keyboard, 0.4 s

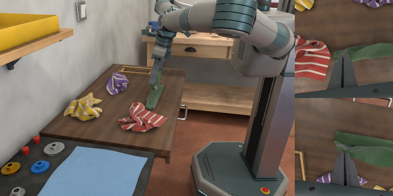R 66 400 1167, -24 97 5, -20 0 -98, 2. L 22 401 969, -24 97 5, 20 0 98, 2. Base. Camera 1333, 0 45 89, 100 -1 0

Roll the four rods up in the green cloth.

R> d28 f18 s6 i1 j3 x2 L> d29 f18 s6 j3 x2
